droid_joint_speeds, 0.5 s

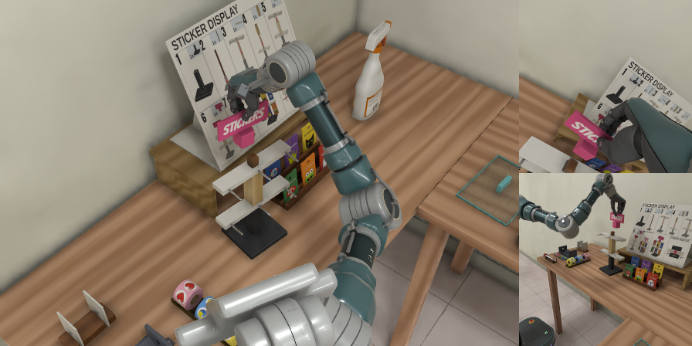R joints 26 71 22 89 61 -94 5, 464 -578 391, 8 0 -100, 95 -31 8, 1, tips 16 41 123, 23 57 125, 6 56 124, -10 42 56, -22 42 51. Torso joints 814. Base. Camera -68 234 1209, 36 -59 -72, -86 -51 -1

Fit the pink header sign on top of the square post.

[-0.15, 0.01, 0.23, -0.11, -0.04, -0.13, -0.20, 1.00, 0.000, 0.000, 0.000, 0.000, 0.000, 0.000, 0.000, 0.000, 0.000, 0.000, 0.000, 0.000, 0.000, 0.000, 0.000, 0.000, 0.000, 0.000, 0.000]
